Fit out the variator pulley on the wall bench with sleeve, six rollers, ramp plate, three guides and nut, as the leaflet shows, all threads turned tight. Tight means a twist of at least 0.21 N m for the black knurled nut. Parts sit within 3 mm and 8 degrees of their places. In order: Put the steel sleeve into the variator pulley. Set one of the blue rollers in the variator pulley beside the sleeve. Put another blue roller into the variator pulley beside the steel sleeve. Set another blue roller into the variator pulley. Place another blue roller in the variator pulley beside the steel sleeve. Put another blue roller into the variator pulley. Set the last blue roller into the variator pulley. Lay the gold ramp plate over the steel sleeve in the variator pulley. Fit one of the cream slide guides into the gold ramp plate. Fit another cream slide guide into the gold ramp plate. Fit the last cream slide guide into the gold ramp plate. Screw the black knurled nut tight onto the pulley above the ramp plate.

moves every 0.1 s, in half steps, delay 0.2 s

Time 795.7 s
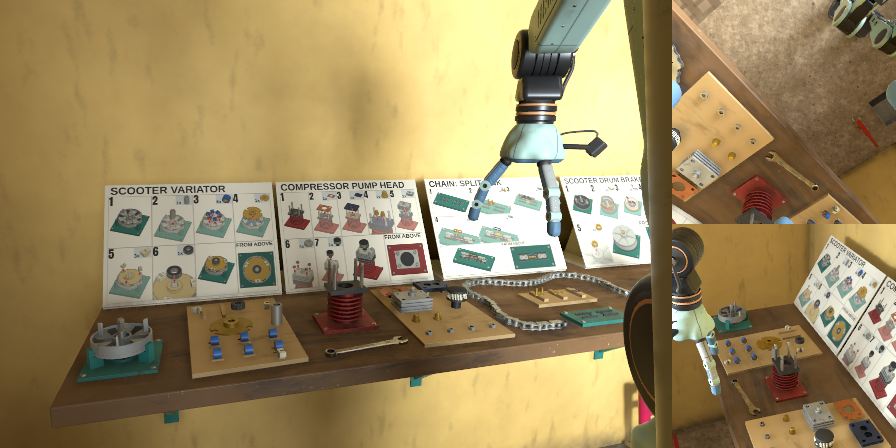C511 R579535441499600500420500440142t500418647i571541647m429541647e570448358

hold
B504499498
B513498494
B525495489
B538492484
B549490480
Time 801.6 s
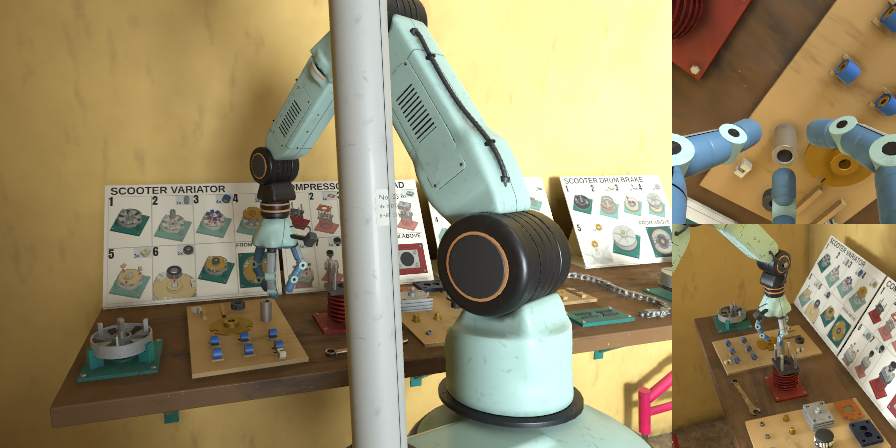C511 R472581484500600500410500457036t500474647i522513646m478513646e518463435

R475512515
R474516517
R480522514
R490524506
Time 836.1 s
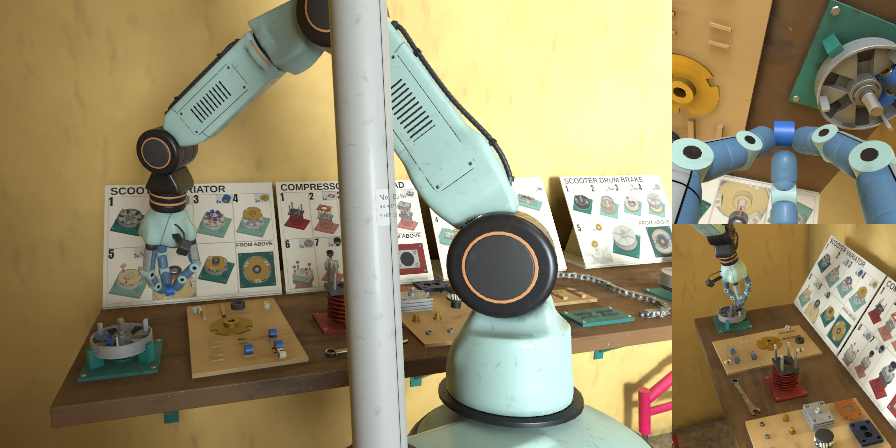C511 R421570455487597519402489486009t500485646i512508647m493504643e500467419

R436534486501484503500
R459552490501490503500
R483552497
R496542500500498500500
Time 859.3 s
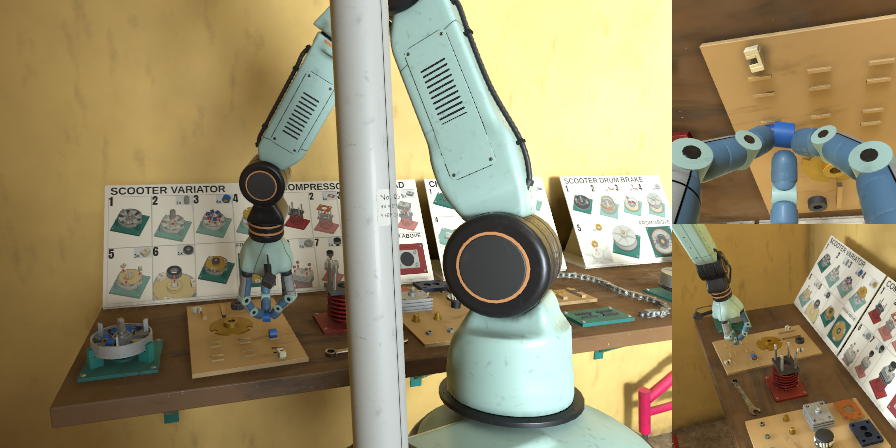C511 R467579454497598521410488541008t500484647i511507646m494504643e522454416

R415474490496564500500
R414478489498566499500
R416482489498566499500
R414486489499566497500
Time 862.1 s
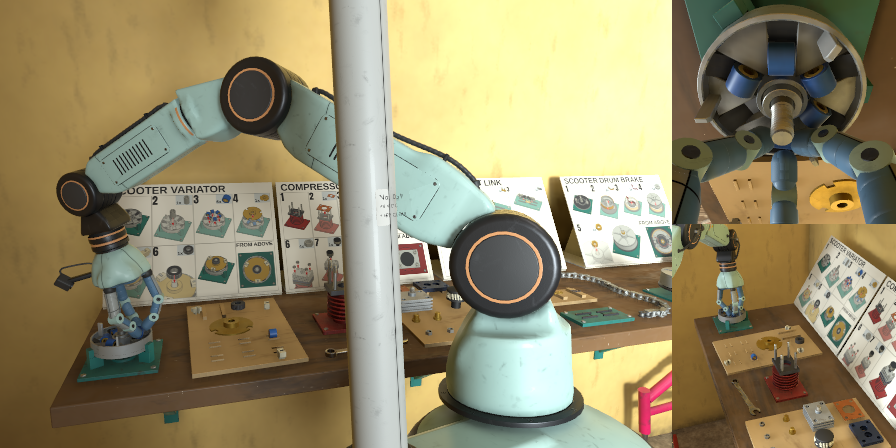C511 R416588448523597507521488597008t500485646i511507646m494504643e478491422

R501500498
R501502498
hold
R500502500
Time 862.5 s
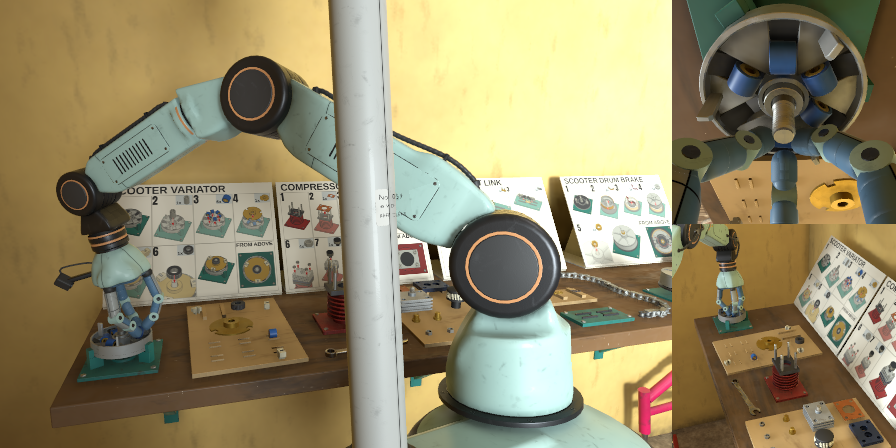C511 R416588447523597507521488597008t500485646i512507646m494504643e478491421

R500502500
R500502500
hold
hold
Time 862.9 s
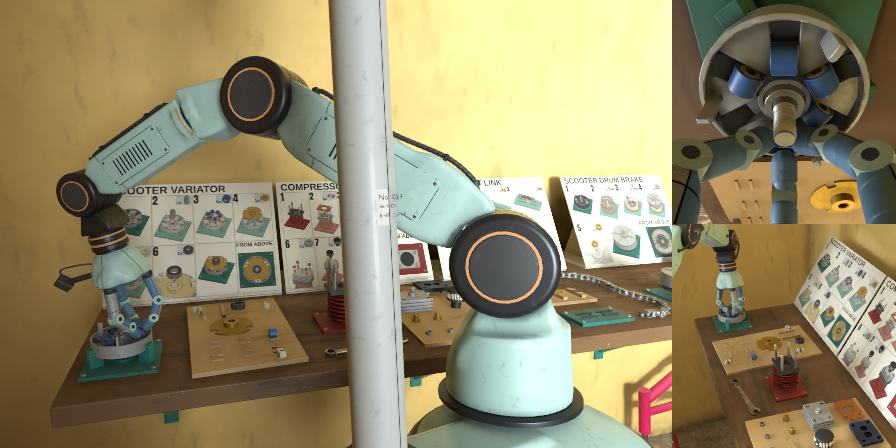C511 R416588447523597507521488597008t500485646i512507646m494504643e478491421

hold
Rt500503499i498497499
Rt500499500i499500500
Rt500498500i502501500m498501500
Rt500496500i504502500m496502501
hold
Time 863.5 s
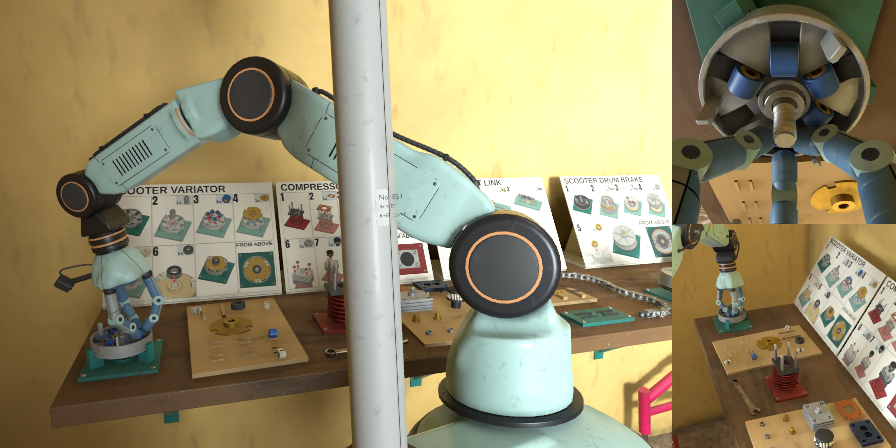C511 R417588447523597507521488597010t500483647i512508647m494504643e478491421

Rt500499500m498501500
hold
Ri502500500
hold
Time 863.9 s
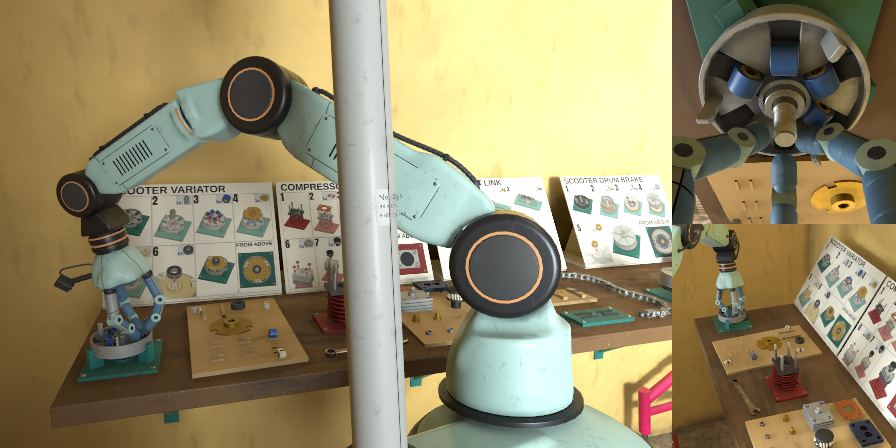C511 R417588447523597507521488597016t500481646i514509646m490506643e478491421

hold
R500486500i503500501
R500468500
R503444502500504500500m496502501
R511428504499510502500t500498500i501501500m494504502
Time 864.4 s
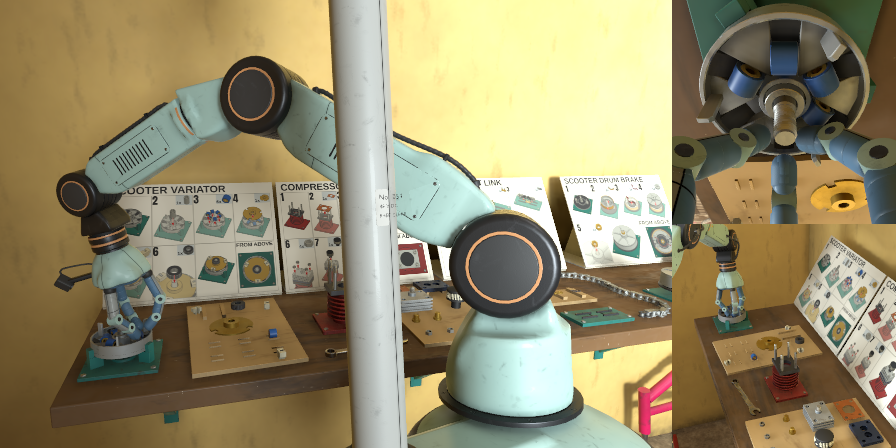C511 R417586447523597507521488597017t500481646i516509646m490506643e479489421

R535432511500526504500i501501500m493504503
R561448519501544505500
R580468525500556504500m497502501
R585486528499562506500
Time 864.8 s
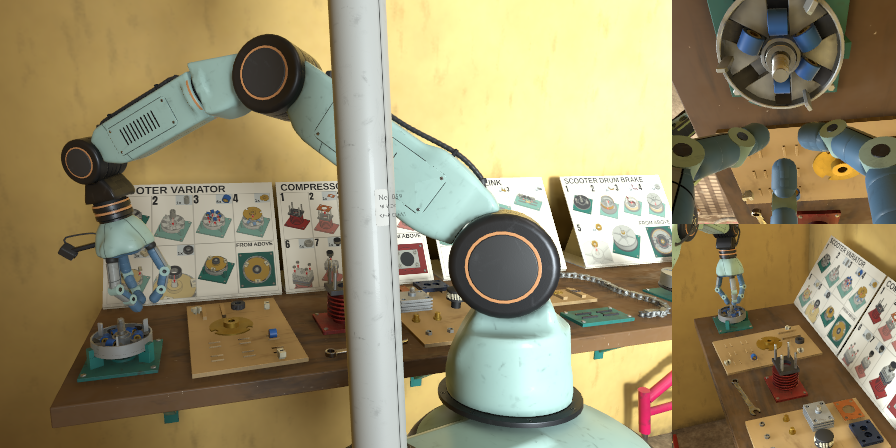C511 R422572449522598504535488593023t500479646i518510646m485509646e488479422

R590498529500566504500
R591504530499568502500
R590508529497568501500
R590512529496568500500
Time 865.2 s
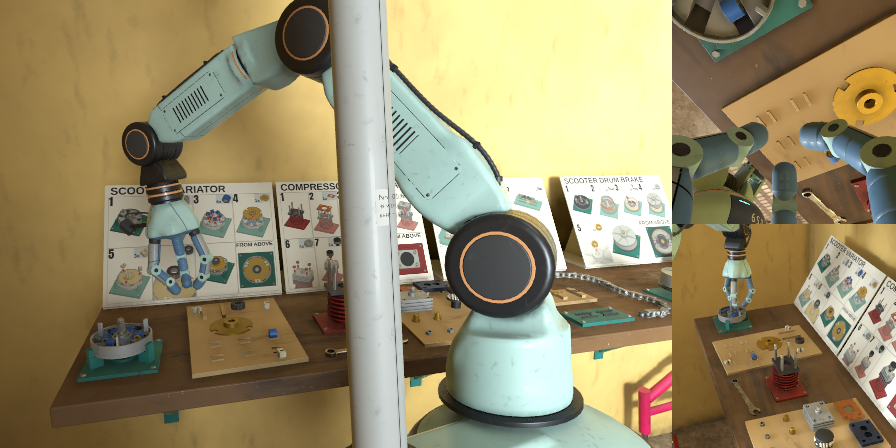C511 R440570455517598495574490566025t500479646i518510646m483511646e502468426

R590520529497566498500
R586526527496564495500
R580540525494560494500m499500500
R568550523496550495500
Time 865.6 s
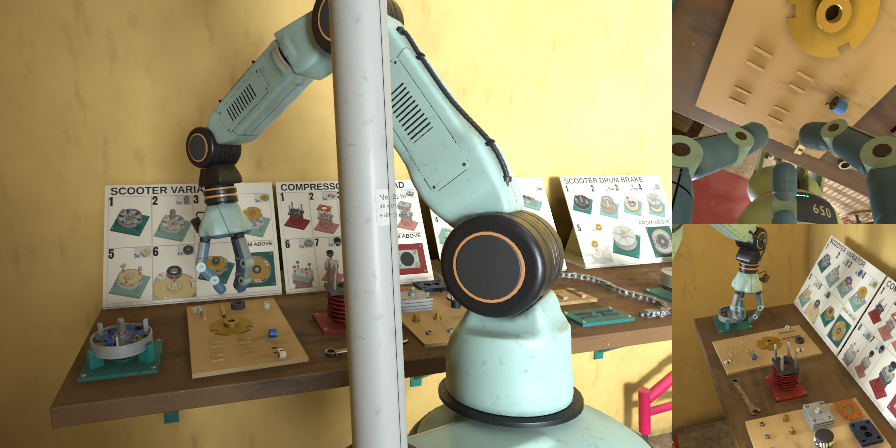C511 R460573461512598484597491522025t500479646i518510647m483511646e513463430

R547554515498532496500
R522546506499516497500
R508532502
R502516501
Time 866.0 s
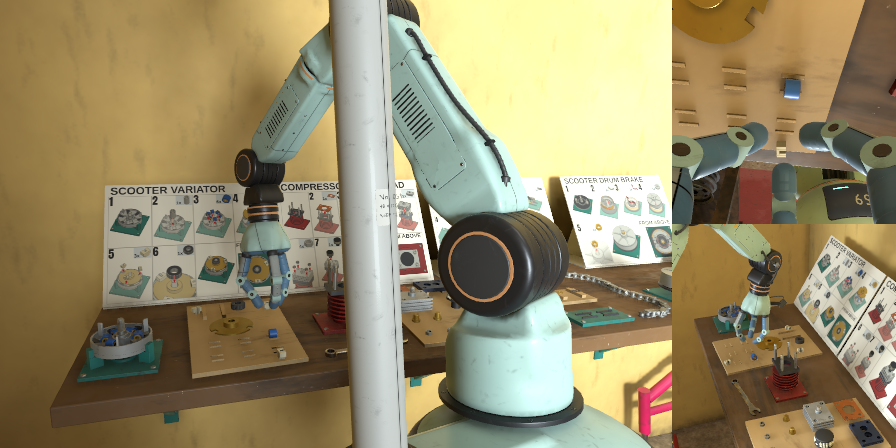C511 R472584464509597478599489490026t500479646i518510647m482511646e515465435

hold
hold
hold
R497510501500504500500
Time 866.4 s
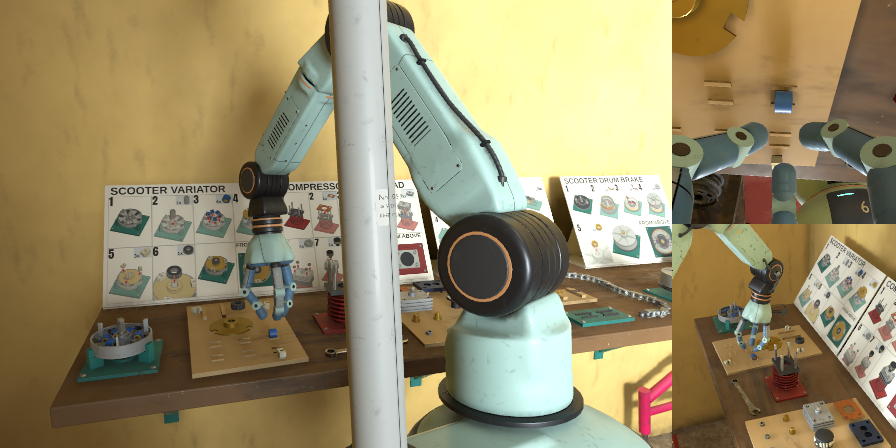C511 R473587465509597478599488489026t500479646i518510647m482511646e514466436

R499520502500508500500
R499526502500508500500
R499528502500508500500
R499526502500506500500
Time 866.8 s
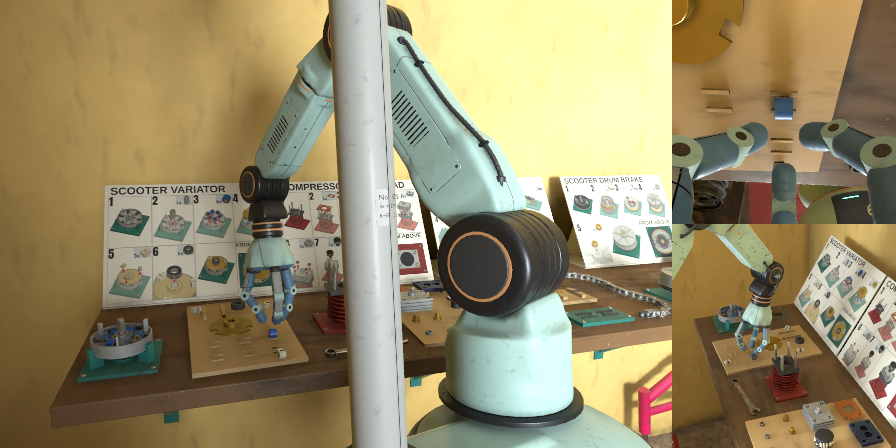C511 R473590465508597477598488485026t500479646i518510647m482511646e513468437

R499522502
R500514500
R500508500
hold
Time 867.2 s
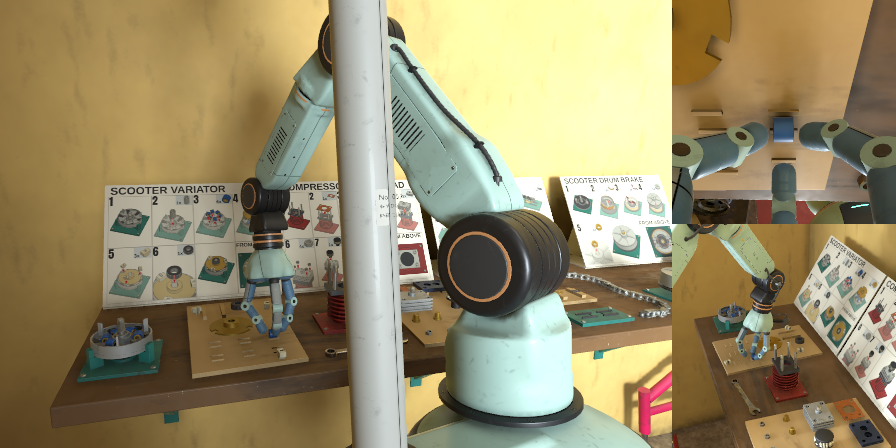C511 R473595465508597477598488482026t500479646i518510647m482511646e511470439

hold
Rt500505500i496498500m503498500
hold
Rt500505500i496498500m503498500
Rt500505500i496498500m504498500
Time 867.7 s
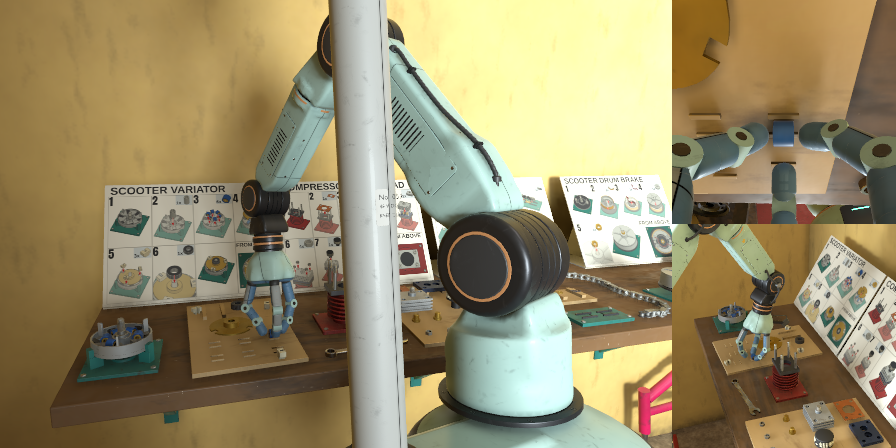C511 R473595465508597477598488482022t500481647i516509647m483510646e511470439

Ri496498500
Rt500499500i500499500m504498501
Rt500503499i497497498m502499499
Rt500507497i493495496m505497497
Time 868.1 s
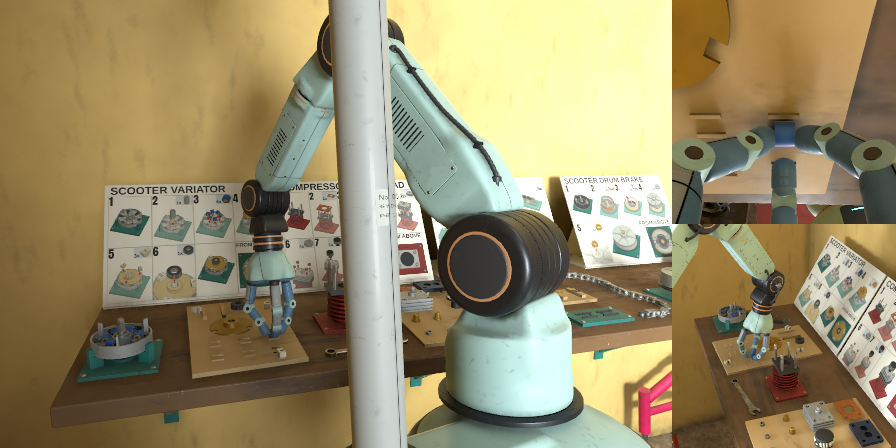C511 R473595465508597477598488482015t500485647i514509647m487508646e511470439

hold
Ri492494496m504498498
hold
hold
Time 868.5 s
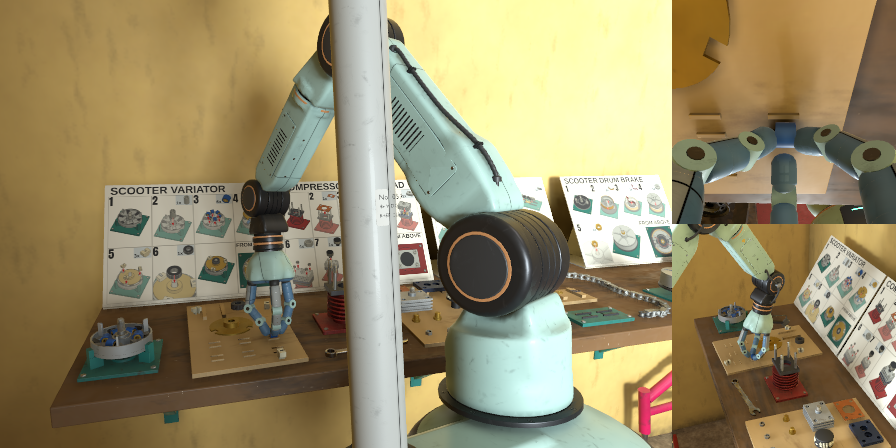C511 R473595465508597477598488482010t500486647i512509647m491505644e511470439

R500486500i494493497
R497468498
R488446493500498500500
R475430488500494500500
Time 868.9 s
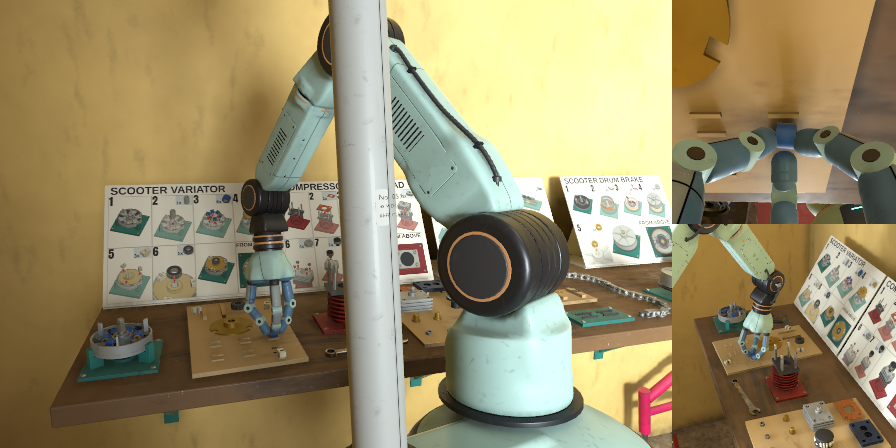C511 R472593465508597477598488482008t500486647i511509647m493504643e512469438

R450430478500488500500
R427440467500482500500i495492496
R414454462500480500500
R408464459500478500500
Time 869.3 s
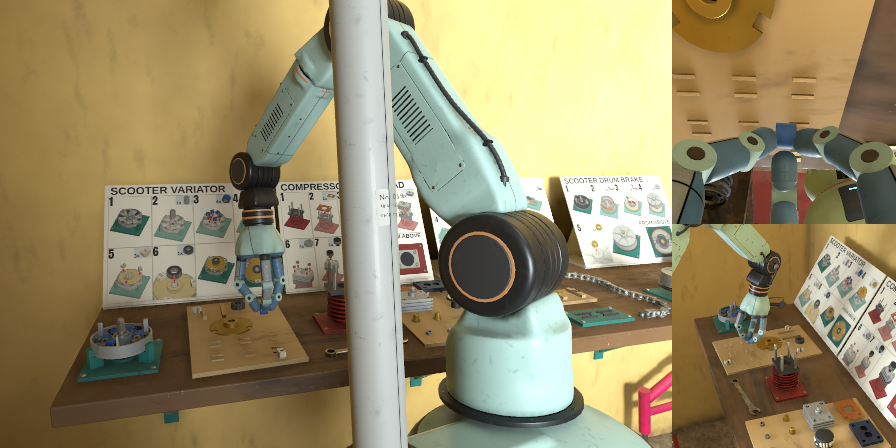C511 R464579461509597478599488489008t500486647i511509647m493504643e512465431

R405472457500478500500
R403476456498478499500
R403482456498478499500
R405488457499476502500
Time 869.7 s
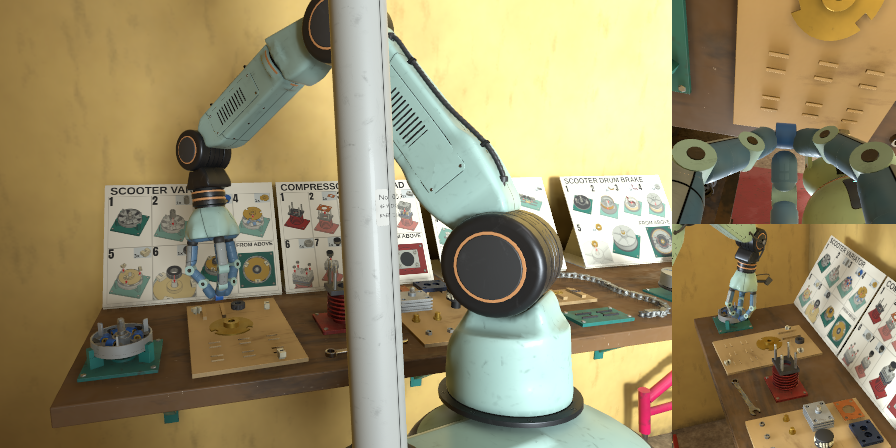C511 R444571452513597481599488505008t500486647i511509647m493504643e501469428

R403496456499476502500
R408510459500480500500i496491496
R428532468500484500500
R450550478499488502500
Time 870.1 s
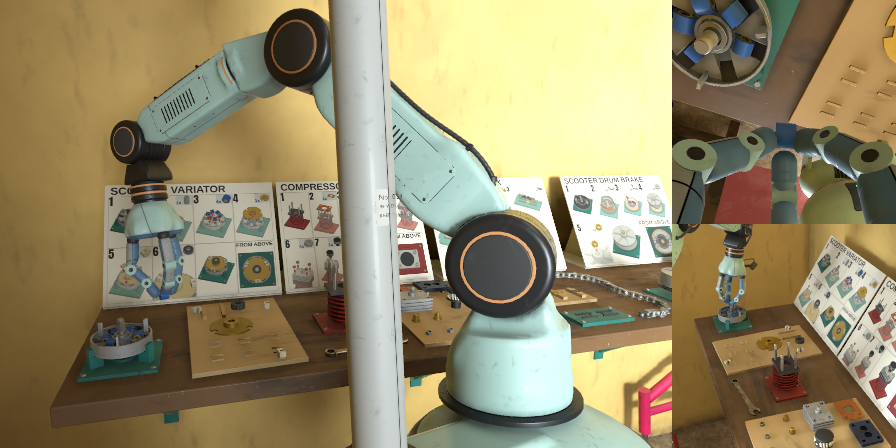C511 R423569443517597483597487523008t500486647i511509647m493504643e487480424

R475552490499494502500
R492546498
R500532500
R502516501
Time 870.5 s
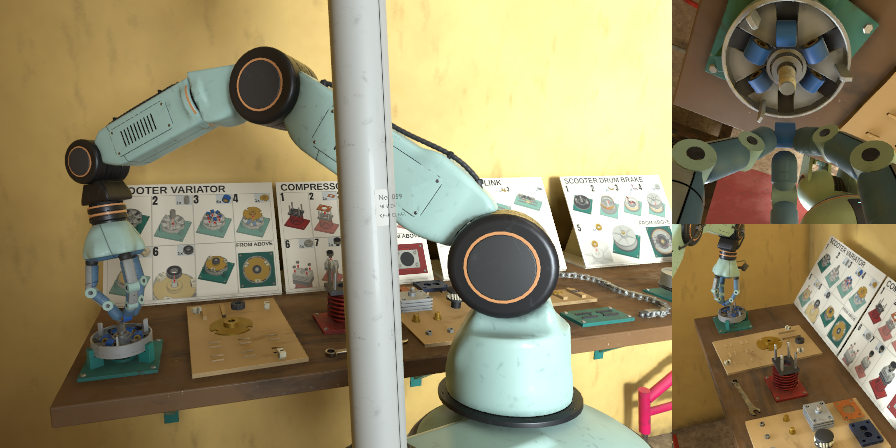C511 R414579439518597484595487530009t500486647i512508647m493504643e480489423

hold
R500502500
R500500500
hold
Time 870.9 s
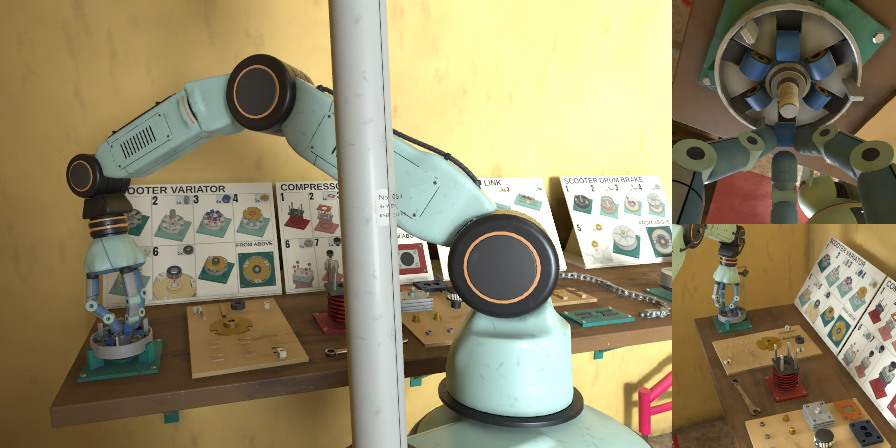C511 R414583439518597484595488530009t500486647i512508647m493504643e480490424

R500500500
R502510501
R503518502
R501520503
R499518502
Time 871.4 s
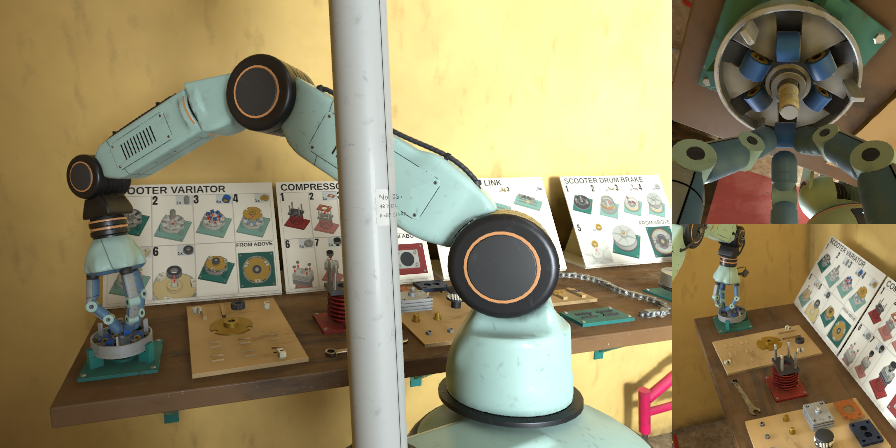C511 R414584439518597484595488530009t500486647i512508647m493504643e480490424

R500516500
R501510498
hold
hold
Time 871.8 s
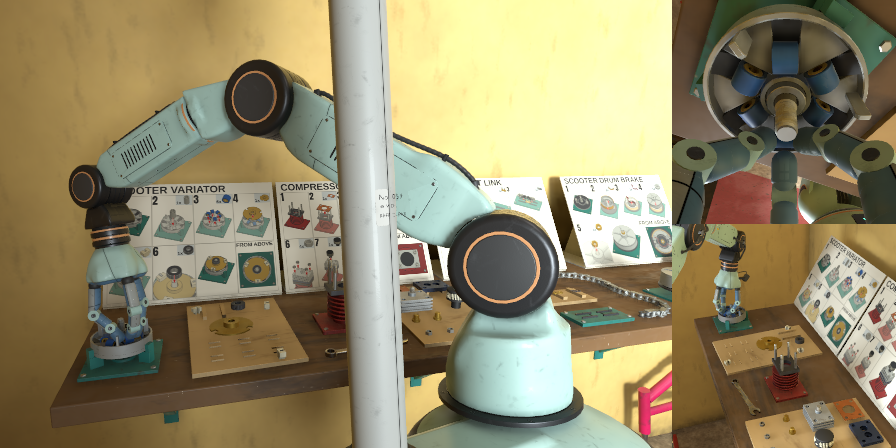C511 R414588439518597484595488530009t500486647i512508647m493504643e479492424

hold
Rt500503499i498496499
Rt500499500i499500500
Rt500498500i502501500m498501500
Rt500496499i504502499m496502500
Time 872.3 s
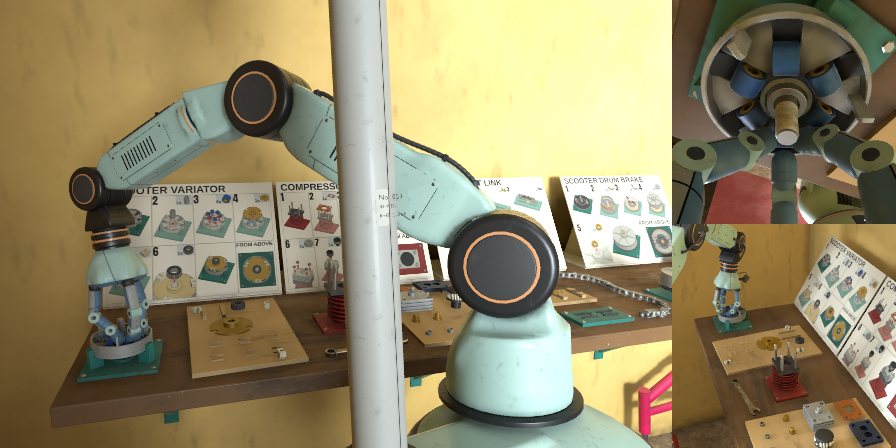C511 R414588439518597484595488530009t500486647i513508647m493504643e479492424

Rt500496499m495503500
Rt500497500
hold
Rt500498501
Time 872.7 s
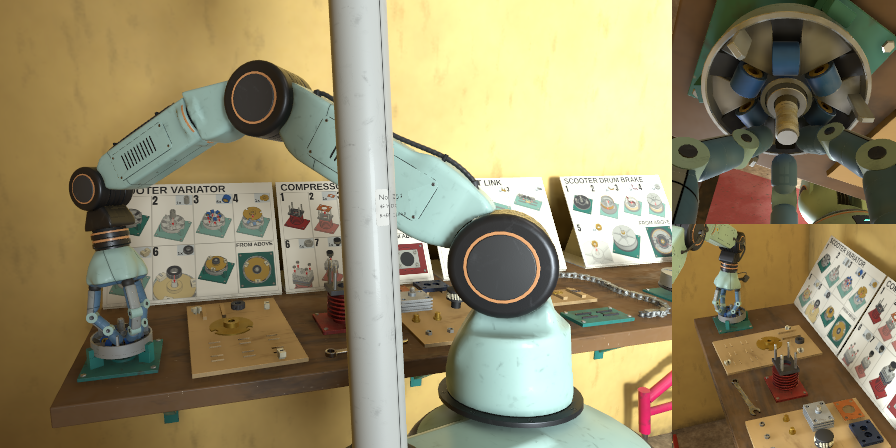C511 R414588439518597484595488530017t500482646i516510646m489506643e479492424

hold
Rt500498501i501500501
Rt500497501
hold
hold
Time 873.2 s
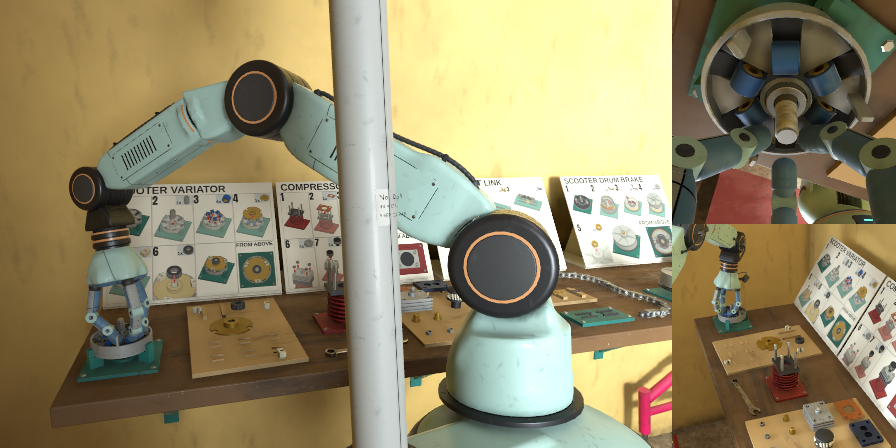C511 R415588439518597484595488530019t500481646i516511646m488507643e479492424

Rt500497501
R499494502i502500500
R499480502
R502458501500498500500i501500500
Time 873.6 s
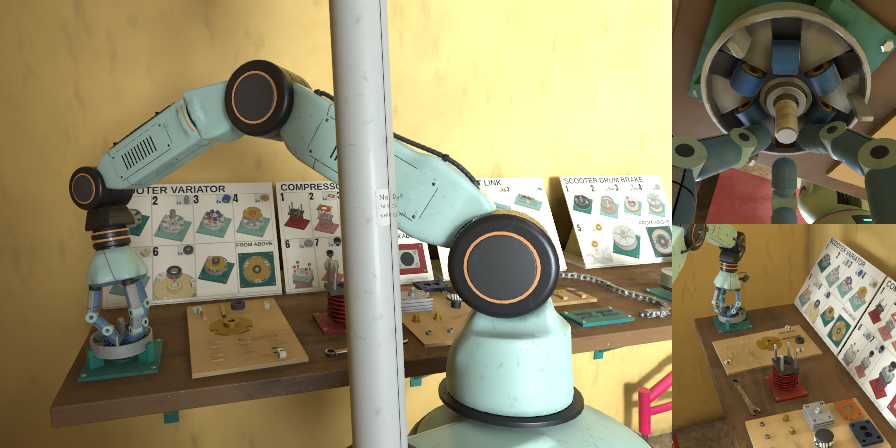C511 R415588439518597484595488530019t500481647i516511647m488507643e479491424

R505434503499494502500m499501501
R516428516497480505500t500492499i507504500m489506502
R532444537497460510500m488506502
R544462551497444512500m490505502
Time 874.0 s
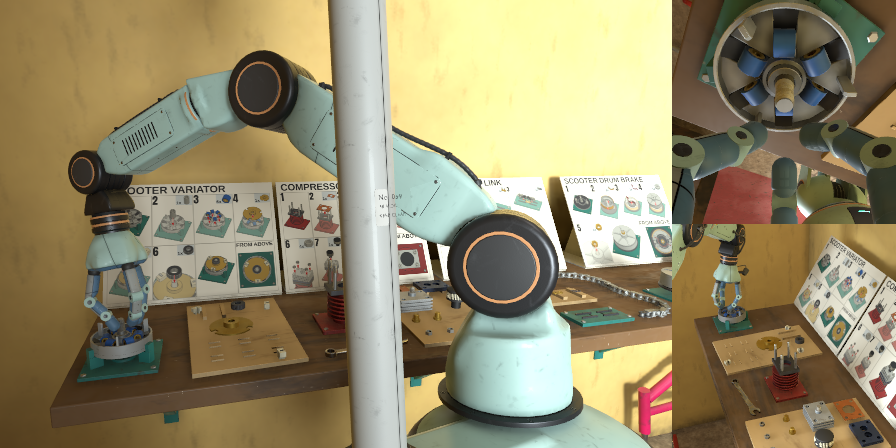C511 R415577440517597484594489533023t500478647i518511647m487508644e483485424

R552480558498436515500m495503501
R553496561498432515500
R556504563498428515500
R554510562499430513500
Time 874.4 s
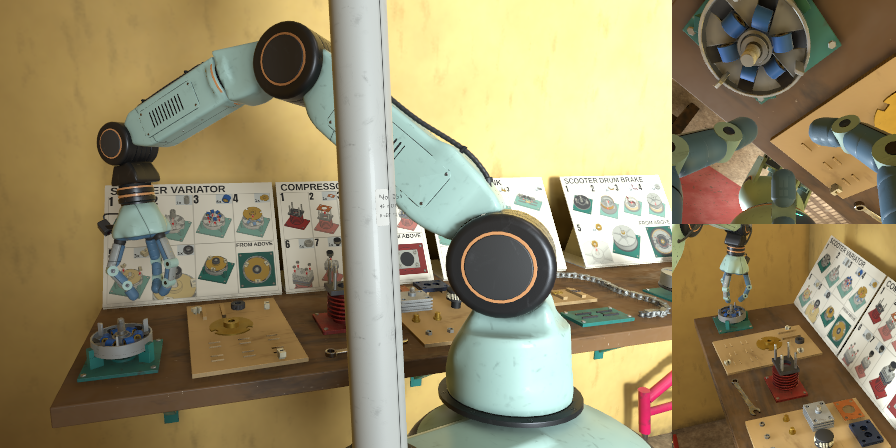C511 R425570451512599489572499570041t500471646i524514647m476514646e493476427

R554514562502430513500
R553520561503430511500
R553524561505428512500
R551536560506430510500
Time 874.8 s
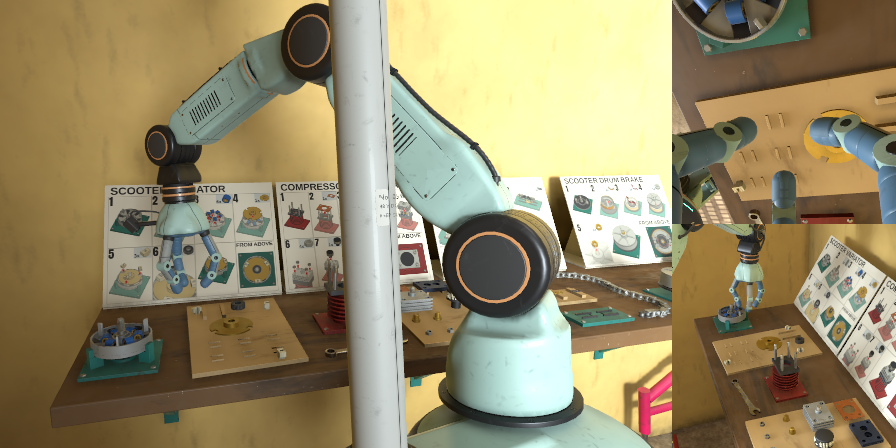C511 R437573465506600494527504596042t500471646i525514647m476514646e501471431

R548548553505438507500
R537554540504452505500
R521552524502472504500
R508540509502488501500
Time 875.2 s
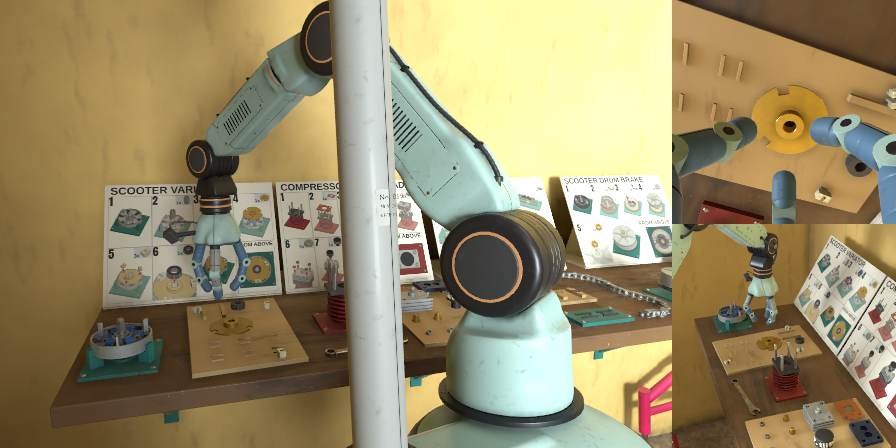C511 R447581477501600499478502598042t500471646i525514647m476514646e506471435

R501524503
R500510500
hold
hold
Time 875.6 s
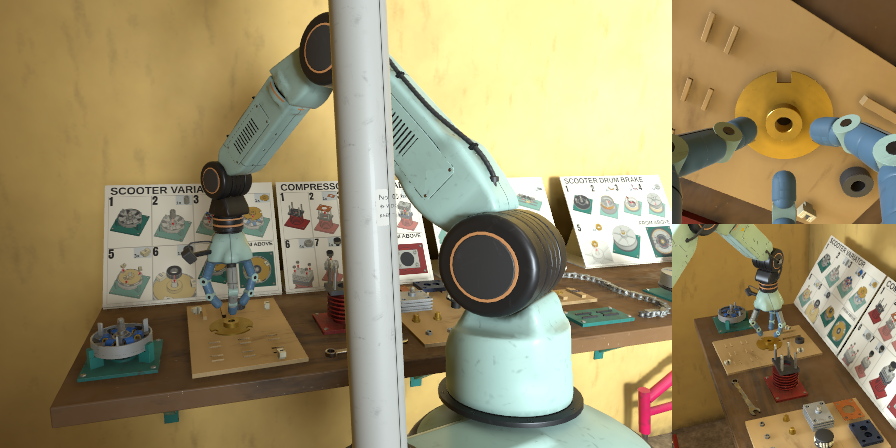C511 R449589479500600499470501595042t500471646i525514647m476514646e504473437

hold
R498510499
R498520499502500501500
R500526500
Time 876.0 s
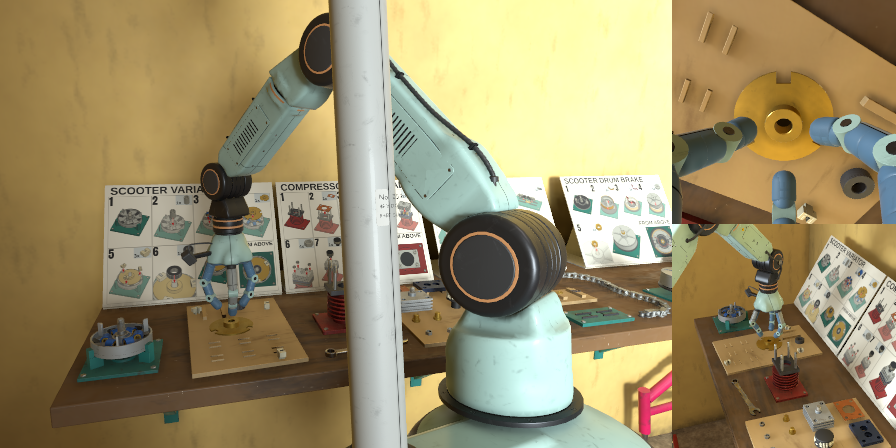C511 R449590479500600500470500595042t500471646i525514647m476514646e504474437

R500526500
R500526500
R500522500
R500514500
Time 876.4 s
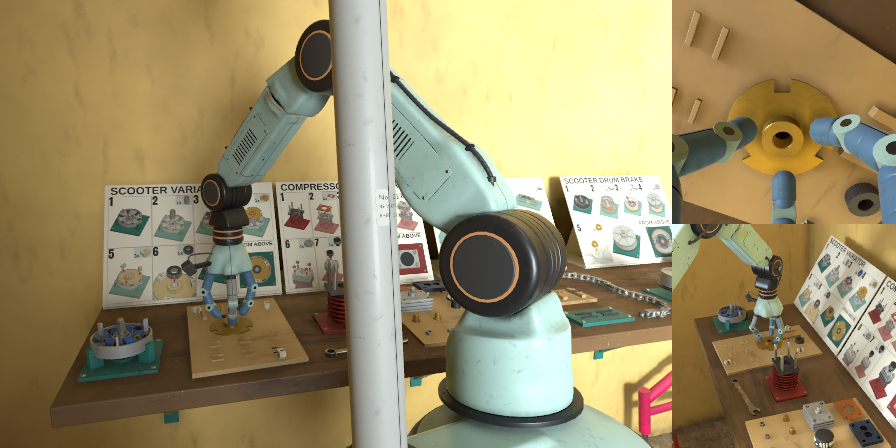C511 R449595479500600500470500595042t500471646i525514647m476514646e502476439

R501508498
hold
Rt500504500i496497500m503498500
hold
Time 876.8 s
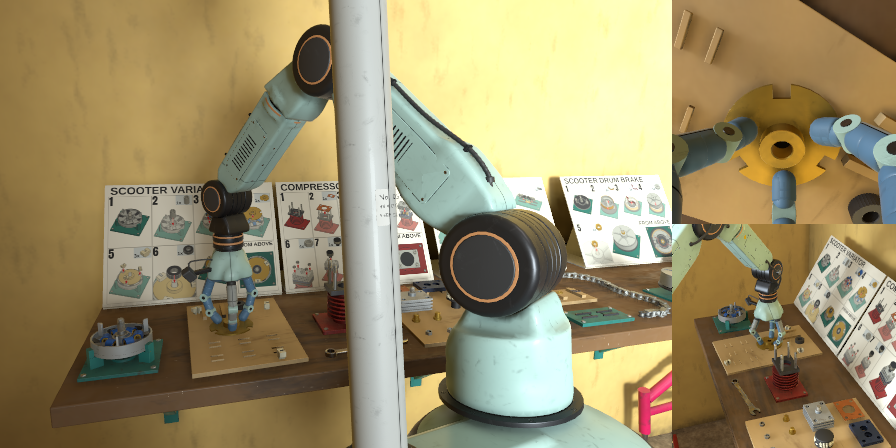C511 R449597479500600501470499595041t500471646i525515646m476514646e502477439

R500504500t500504500m503498500
Rt500504500i496498500m503498500
Rt500504500i496498500m503498500
Rt500504500i496498500m503498500
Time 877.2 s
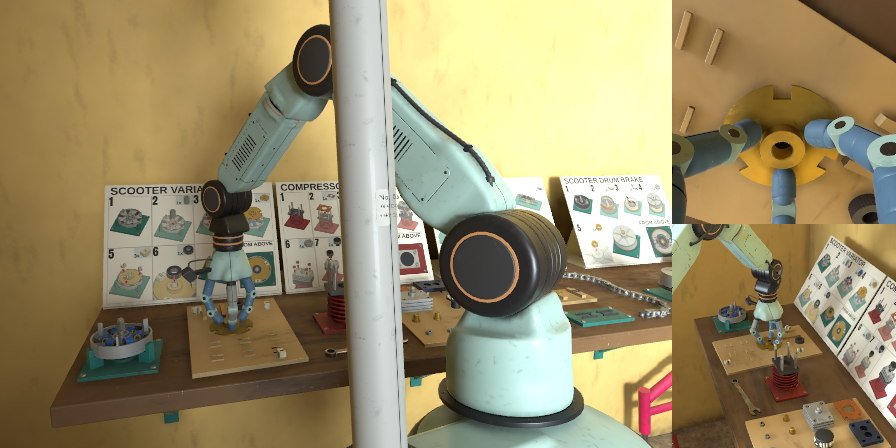C511 R449597479500600500470500595033t500475646i521512646m479512646e502477439

Rt500499500i496498500m499500500
Rt500502499i497498499m503498499
Rt500507497i491495496m510494496
Rt500513495i486492492m516491492
Rt500513495i485492492m516491492
hold
Rm514491493
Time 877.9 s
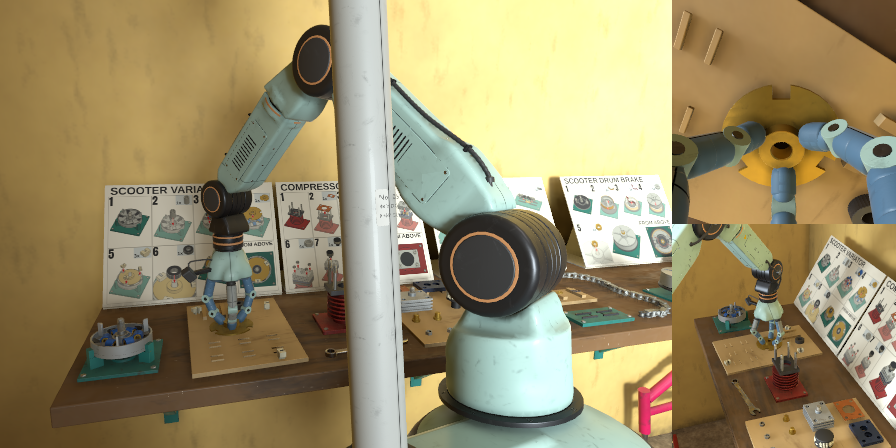C511 R449597479500600500470500595026t500478646i517510646m482511646e502477439

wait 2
R500488500
R499468497500498500500
R492440491500492500500
R479420481500484500500
R458418464500472500500
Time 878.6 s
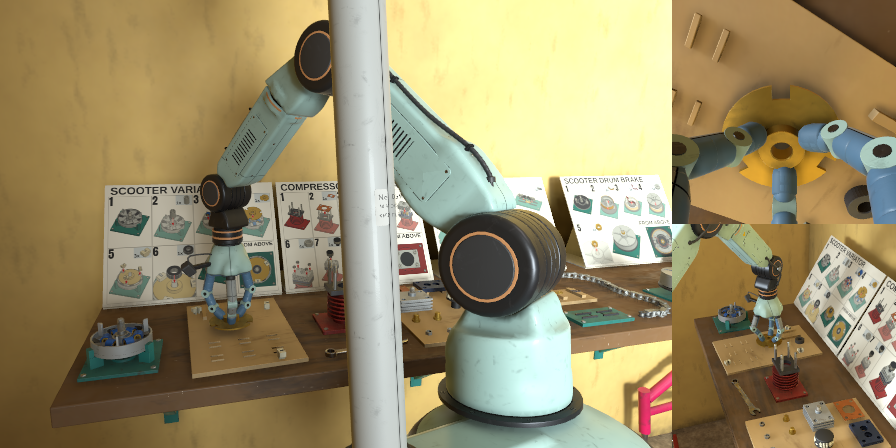C511 R448590478500600500467500594026t500478646i517510646m482511646e504474437

R440430452500458500500
R431444444500450500500
R428454440498448499500i486491493m514490492
R429464438498448499500
